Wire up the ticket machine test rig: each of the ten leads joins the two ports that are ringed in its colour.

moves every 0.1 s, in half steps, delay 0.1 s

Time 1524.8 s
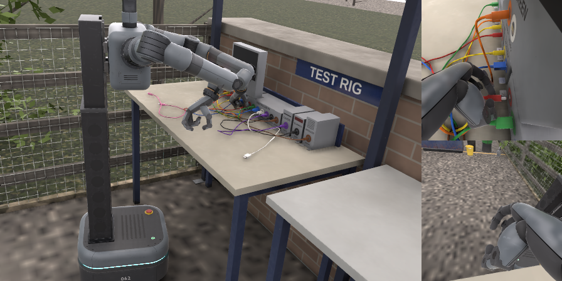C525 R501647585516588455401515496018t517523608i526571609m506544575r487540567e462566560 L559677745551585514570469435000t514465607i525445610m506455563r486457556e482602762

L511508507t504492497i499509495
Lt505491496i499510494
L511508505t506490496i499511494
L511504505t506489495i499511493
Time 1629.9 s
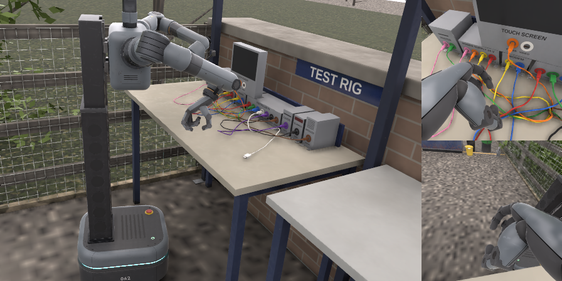C525 R499647583514588455401515498018t517523608i526571609m506544575r487540567e457566558 L519653751533586461468471410020t517479608i526429609m506456575r487460567e435580804

R498500496 L501498494500502500500 B500500444
B500500436
B500500431
R498500500 L500500500 B500500428
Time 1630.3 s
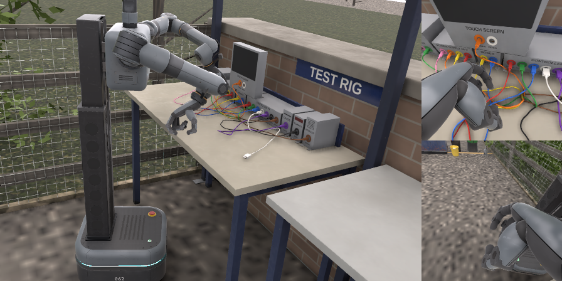C525 R481647568506588453402515515018t517523608i526571609m506544575r487540567e434566551 L530653729525586456452471417020t517479608i526429609m506456575r487460567e458580796

B500500429
B500500432
B500500439
B500500448
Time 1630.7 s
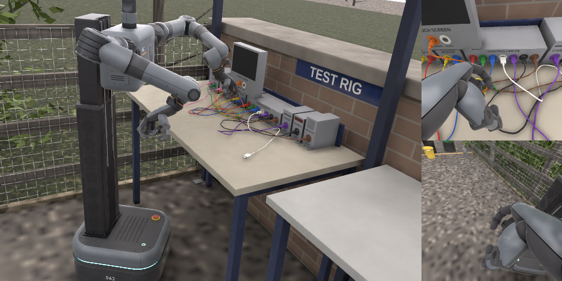C525 R457647554496588453408515536018t517523608i526571609m506544575r487540567e408566548 L539653702515586451436471429020t517479608i526429609m506456575r487460567e483580783

B500500460
R502498504 L500500504 B500500474
B500500489
R504500502 L500500504
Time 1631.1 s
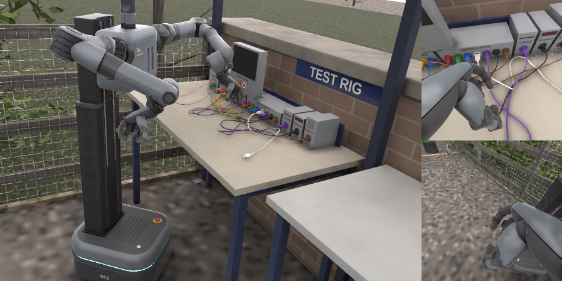C525 R443647550491588453412515546018t517523608i526571609m506544575r487540567e397566548 L541652687510586450428471436020t517479608i526429609m506456575r487460567e492580776

hold
hold
L500500500
hold
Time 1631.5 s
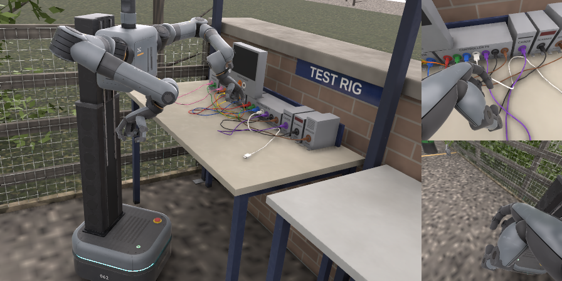C525 R444647550491588453412515545018t517523608i526571609m506544575r487540567e398566548 L541653688510586450428471436020t517479608i526429609m506456575r487460567e491580777

hold
hold
L502500482500508498500
L505502458500516498500
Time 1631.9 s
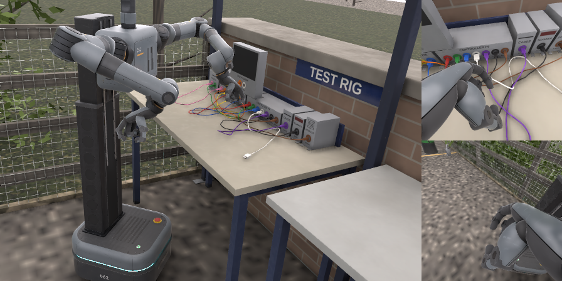C525 R444647550491588453412515545018t517523608i526571609m506544575r487540567e398566548 L541653687509586450427472438020t517479608i526429609m506456575r487460567e492581776

L507502432502524496500
L510504411503532492500
L511508399501536492500
L514508395501540492500
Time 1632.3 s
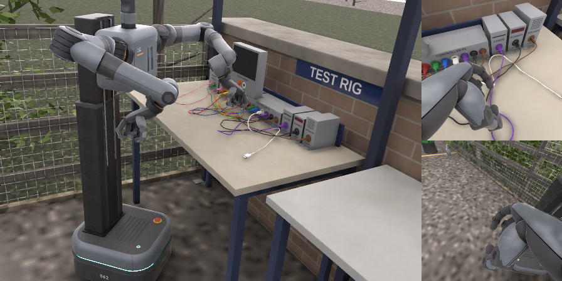C525 R444647550491588453412515545018t517523608i526571609m506544575r487540567e397566548 L543653671502587450415475453020t517479608i526429609m506456575r487460567e499585769

L516510393501542490500
L517514395499540490500
L519516395499540490500
L521520398499542488500
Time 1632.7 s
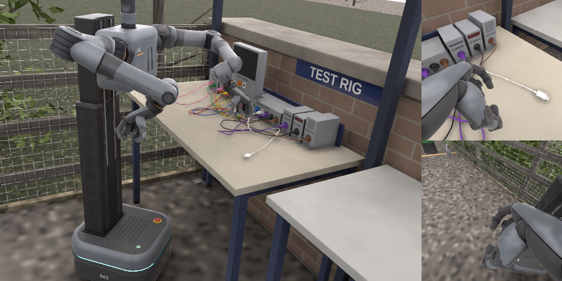C525 R444647550491588453412515545018t517523608i526571609m506544575r487540567e397566548 L547657645491587452403482485020t517479608i526429609m506456575r487460567e511593751

L523524400499544488500
L527530404499544490500
L530540411497544490500
L533546421495544489500
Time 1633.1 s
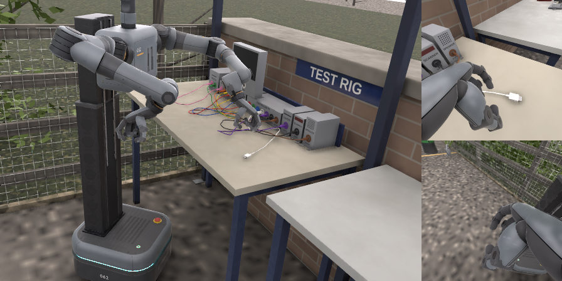C525 R444647550491588453412515545018t517523608i526571609m506544575r487540567e397566548 L552664624482588456402489519020t517479608i526429609m506456575r487460567e515600734

L534556447497536494500
L535560474496524496500
L527550493496512496500
L518536504
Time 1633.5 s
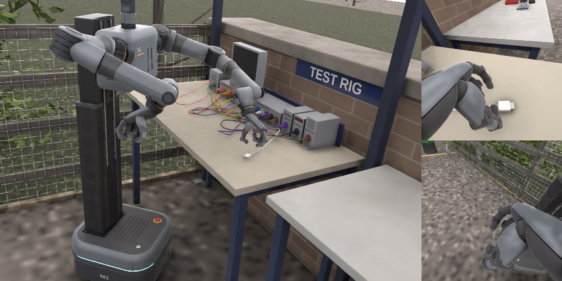C525 R444647550491588453412515545018t517523608i526571609m506544575r487540567e397566548 L558674616476588459408493538020t517479608i526429609m506456575r487460567e514607725

L510520505
hold
hold
hold
hold
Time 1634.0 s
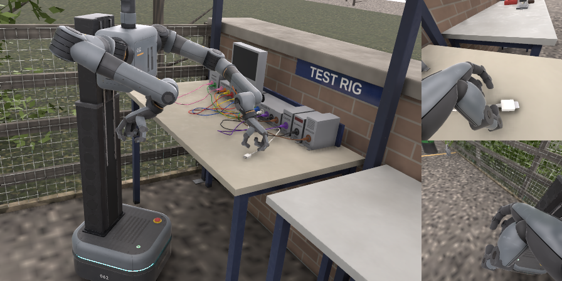C525 R444647550491588453412515545018t517523608i526571609m506544575r487540567e397566548 L560678616477588459408494538020t517479608i526429609m506456575r487460567e513610724

hold
L500500502
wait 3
Lt500499500
L496500496500502500500
L493502493
L493504493500504500500
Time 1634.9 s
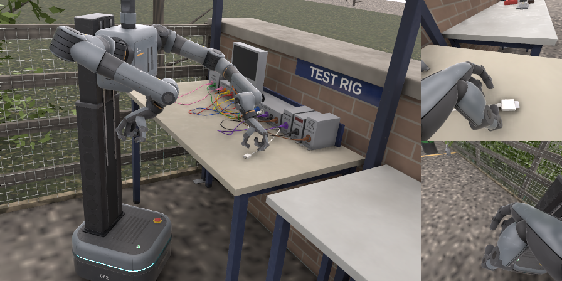C525 R444647550491588453412515545018t517523608i526571609m506544575r487540567e397566548 L559678616477588459408494539020t518479608i526429609m506456575r487460567e513610724

L492504495500506500500
L492506495500506500500
L492506495500506500500
L492506495500506500500
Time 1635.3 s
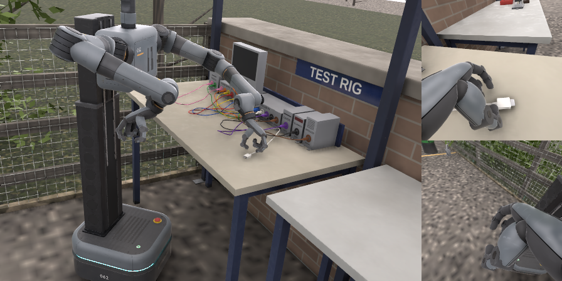C525 R444647550491588453412515545018t517523608i526571609m506544575r487540567e397566548 L558679615475588460410494542020t518478608i526429609m506456575r487460567e513611723

L494506495500506500500
L496508496500506502500
L496508496
L494510495
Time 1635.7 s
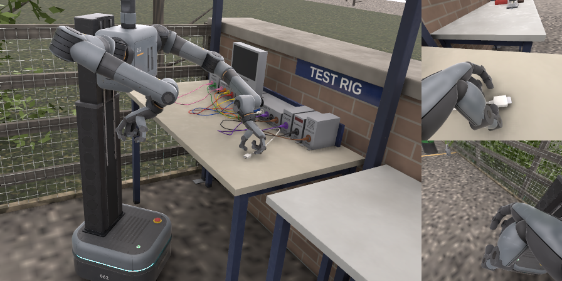C525 R444647550491588453412515545018t517523608i526571609m506544575r487540567e397566548 L556681613473588461412493547020t518478608i526429609m506456575r487460567e512613721

L496510498
L498510498
L498508498
L498508500
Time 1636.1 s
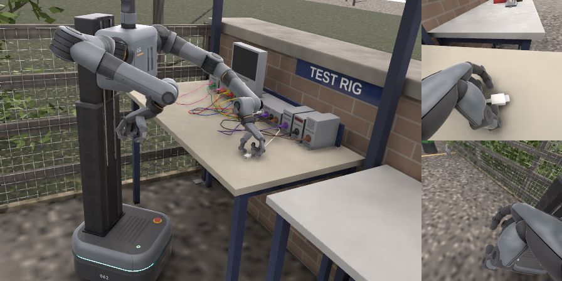C525 R444647550491588453412515545018t517523608i526571609m506544575r487540567e397566548 L556683613473588461412493547020t518478608i526429609m506456575r487460567e512614720

L500508502
L500506500
L500506500
L500508500
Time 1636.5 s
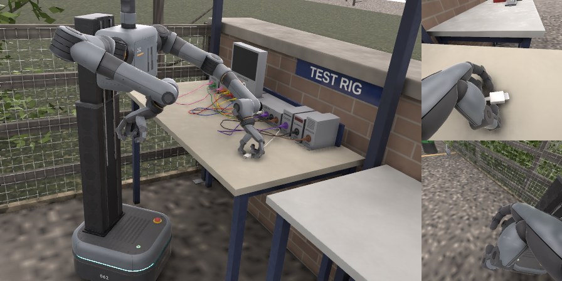C525 R444647550491588453412515545018t517523608i526571609m506544575r487540567e397566548 L555685613473588461412493547020t518478608i526429609m506456575r487460567e511615720

L500508500
L500500500t499500500
hold
hold
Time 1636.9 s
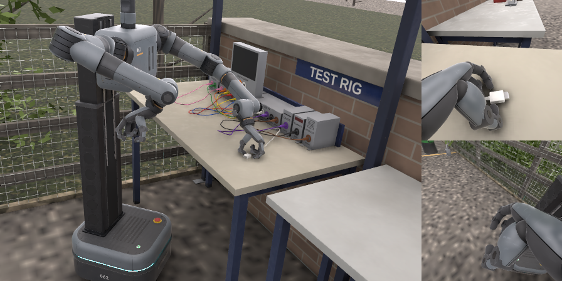C525 R444647550491588453412515545018t517523608i526571609m506544575r487540567e397566548 L555685613473588461412493547019t517478607i526429609m506456575r487460567e511615720

hold
hold
Lt500500501
Lt500495501i499505500
L500502502t500495500
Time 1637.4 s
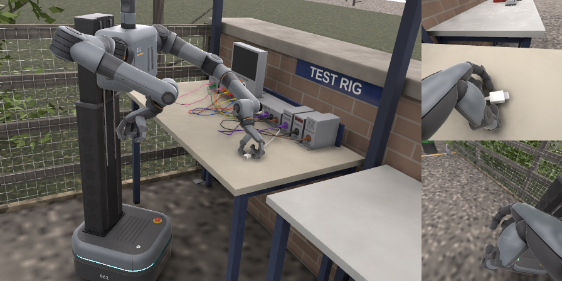C525 R444647550491588453412515545018t517523608i526571609m506544575r487540567e397566548 L555685613473588461412493547019t517478607i526429609m506456575r487460567e511615720

L502504502t500496500i500505500
L502506500i500505500
Li500505500
L500508500t499498500i499505500
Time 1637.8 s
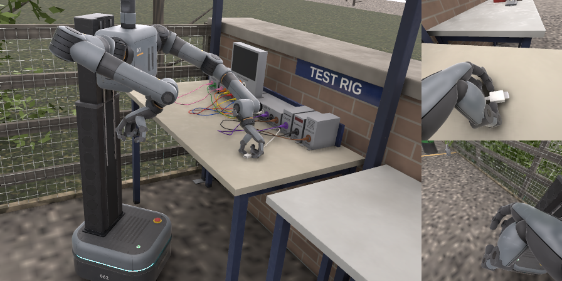C525 R444647550491588453412515545018t517523608i526571609m506544575r487540567e397566548 L555685613473588461412493547012t518474607i526435609m506456575r487460567e511615720

Lt499497500i499505500
Lt499496501i499505500
Lt500497500i500503498
Lt500490497i499509494m500500497r500499498
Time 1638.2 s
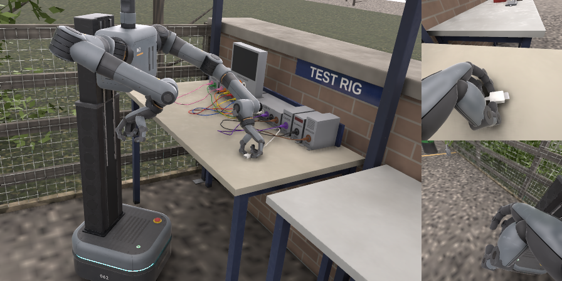C525 R444647550491588453412515545018t517523608i526571609m506544575r487540567e397566548 L555685613473588461412493547008t518473607i525440610m506456575r487460567e511616720

L500504500t501484494i499515491r500500497
L500494500t502483493i499517490m500500497r500500497
L500484500t502483493m500500497r500500497
L500476500t502485494i499515491m500500497r500500497
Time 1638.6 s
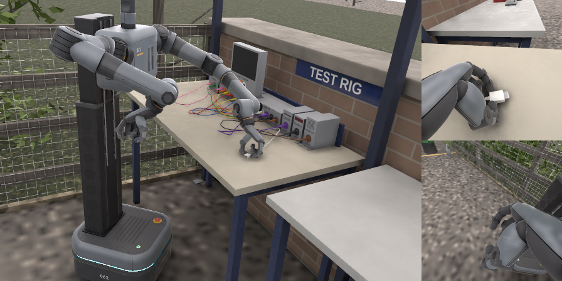C525 R444647550491588453412515545018t517523608i526571609m506544575r487540567e397566548 L555685613473588461412493547007t517471607i525440609m506456572r487460564e512615720

L500474500t501490496i499511494m500500497r500500497
L500476500t501493497i499508495m500500497r500500497
L500480500m500500497
L500484500m500500497r500499497
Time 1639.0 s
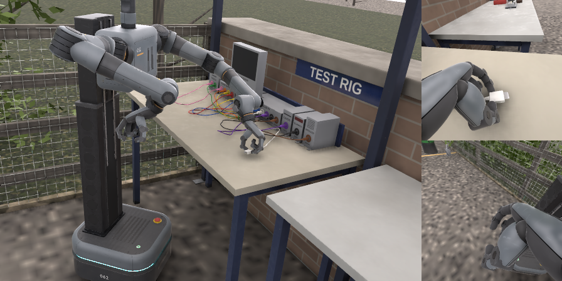C525 R444647550491588453412515545018t517523608i526571609m506544575r487540567e397566548 L555679613473588461412493547007t517471607i525440610m506456567r487460560e513612722

Lm500500497
L500496500
Lm500499498r500499499
hold
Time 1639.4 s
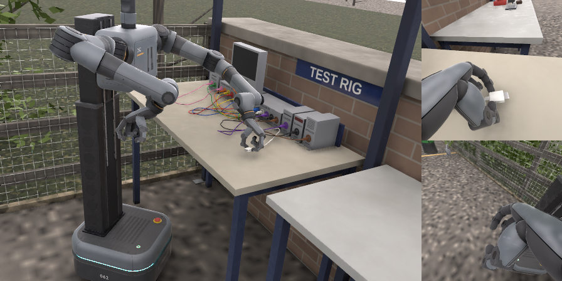C525 R444647550491588453412515545018t517523608i526571609m506544575r487540567e397566548 L555677613473588461412493547007t517471607i525440609m506456564r487459557e513611722

hold
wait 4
L489494493
L475484487
L460474482
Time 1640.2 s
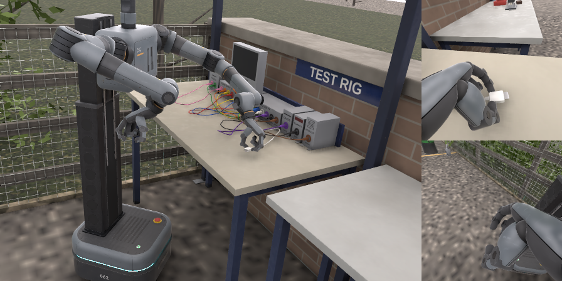C525 R444647550491588453412515545018t517523608i526571609m506544575r487540567e397566548 L555677612473588461412493547008t517471607i525440609m506455563r487458557e513611722

L448466478500496500500
L438460479500490500500
L433458489500482500500
L432460501500472500500t502491497i499510495r500499500
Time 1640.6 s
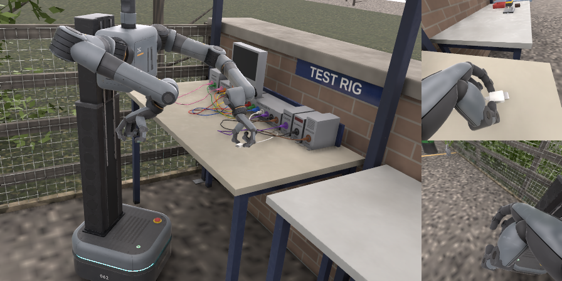C525 R444647550491588453412515545018t517523608i526571609m506544575r487540567e397566548 L542669607475588459409494542008t517471607i525440609m506455563r487458557e515603723

L436462515500466500500t502489496i499512494
L441464528500460500500t503488495i499514493
L445468540500456502500t503486494i499515491
L452474549500456502500t503484493i499517490
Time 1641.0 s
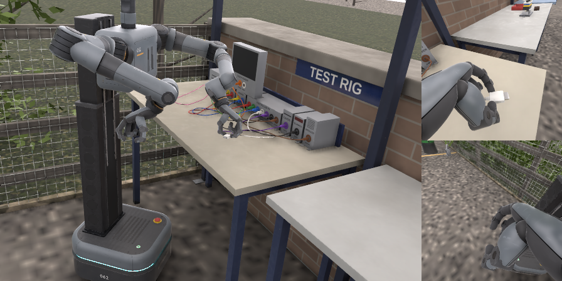C525 R444647550491588453412515545018t517523608i526571609m506544575r487540567e397566548 L529661611488588453401495516007t517471608i525440610m506455563r486457557e516600726

L458476556500456500500t503482491i499518488
L461480560502456500500
L465484563502456500500
L469488565502456500500t504482492
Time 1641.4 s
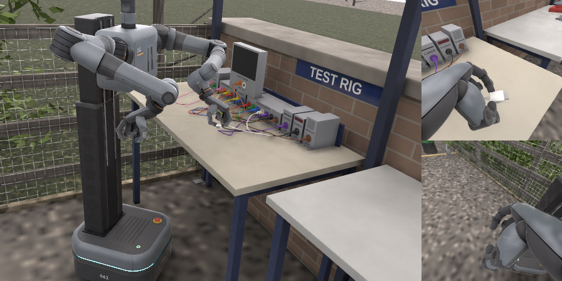C525 R444647550491588453412515545018t517523608i526571609m506544575r487540567e397566548 L520655624504587451402495483007t516471607i525440610m506455563r486457557e516599728

L473488567502458500500
L474490570502458502500e502490502
L478492572502458502500e504472498
L480492572502460500500e506458497
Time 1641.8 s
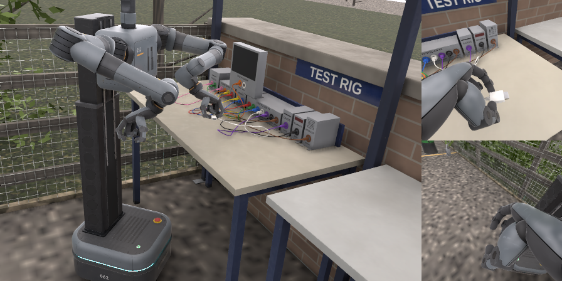C525 R444647550491588453412515545018t517523608i526571609m506544575r487540567e397566548 L515653637518587454410495456007t517471608i525440610m506455563r486457557e516599729

L482494572504460500500e506458497
L484494573504460502500e504462500
L486496573502460502500e504460504
L488496575502460502500e502460504
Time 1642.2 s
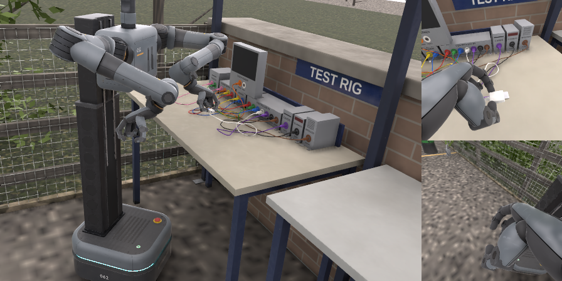C525 R444647550491588453412515545018t517523608i526571609m506544575r487540567e397566548 L512651655532587462430495429007t517471608i525440610m506455563r486457557e517588729

L490496575504460502500e499462506
Re500502500 L492498576504460502500e497460512
L494498576502462500500e494458515
L496498576502462502500e490460519
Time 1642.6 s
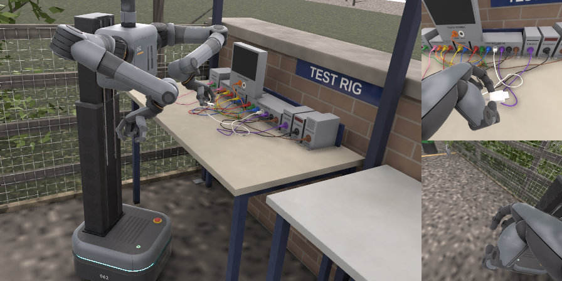C525 R444648550491588453412515545018t517523608i526571609m506544575r487540567e398566548 L510650671542587473453495412007t517471608i525440610m506455563r486457557e516579732

L498498574502462502500e489454523
L500500574502462502500e487458527
L502498575502462502500e483458530
L504498575502462502500e480458536
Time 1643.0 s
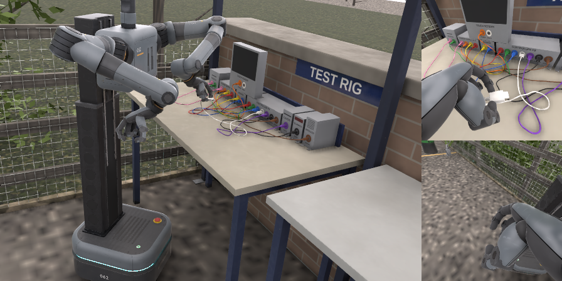C525 R444647550491588453412515545018t517523608i526571609m506544575r487540567e397566548 L510649688548587486480496402007t517471608i525440610m506455563r486457557e513569739

L506500575502462500500e478458536
L508500573502462500500e476460536
L510500572502464502500e473472545
L514500572502464502500e472490557
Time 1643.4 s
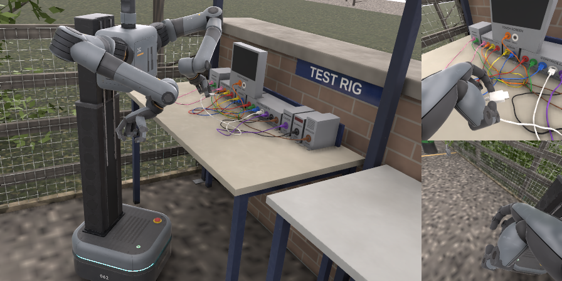C525 R444647550491588453412515545018t517523608i526571609m506544575r487540567e397566548 L511649705549587501508496400007t517471608i525440610m506455563r486457557e508561748

L516502574502464500500t503486494i499515491r500500499e469500561
L518502574502464500500t502491496i499510494m500500499
L522502571502464500500t502492497i499509495
L527502569502466500500
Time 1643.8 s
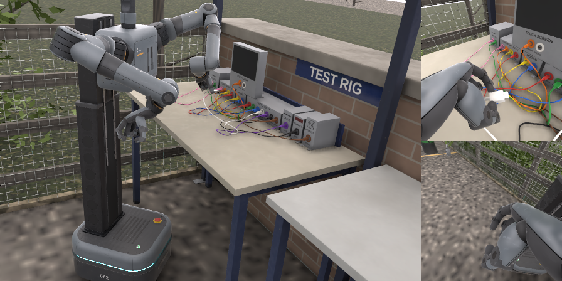C525 R444647550491588453412515545018t517523608i526571609m506544575r487540567e397566548 L515649722547587515535497406007t517471608i525440610m506455563r486457556e500561762

L531504570502466500500m500500501
L535504566500468498500
L539506565500470498500
L545506563502472500500
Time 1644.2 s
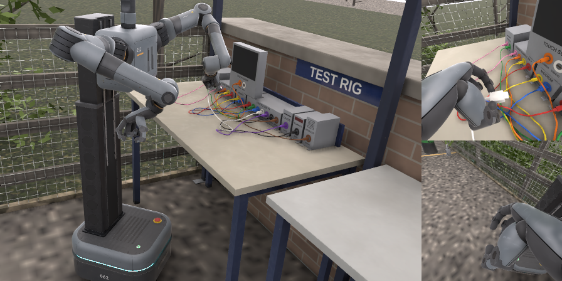C525 R444647550491588453412515545018t517523608i526571609m506544575r487540567e397566548 L521650735542587525555497417007t517471608i525440610m506455563r486457556e494563769

L552506558502476500500
L557508552500480500500i499510494r500500501
L559508547500486500500t502489495i499512493
L556508540500492498500t502487495i499513492
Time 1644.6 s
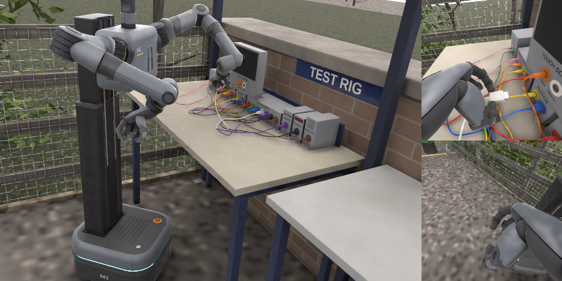C525 R444647550491588453412515545018t517523608i526571609m506544575r487540567e397566548 L533652750535587533571498430007t517471608i525440610m506455563r486457556e492565772

L549506532t502486494i499515491
L538504522t503484493i499516490
L527502513t502488495i499513492r500500499
L513502505t502492497i499509495m500500499
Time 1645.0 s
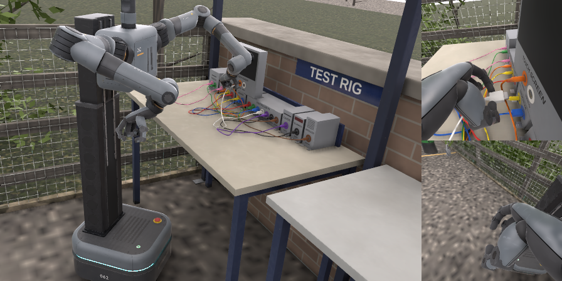C525 R444647550491588453412515545018t517523608i526571609m506544575r487540567e397566548 L543654756535587534573497432007t517471608i525440610m506455563r486457557e494566771

hold
hold
hold
L508498505502498500500
